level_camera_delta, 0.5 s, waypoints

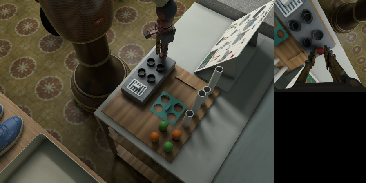R 91 961 721, 0 100 0, -38 0 92, 28. Camera 1067, -3 88 47, 100 3 0

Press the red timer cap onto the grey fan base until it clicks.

R502505499500500500473
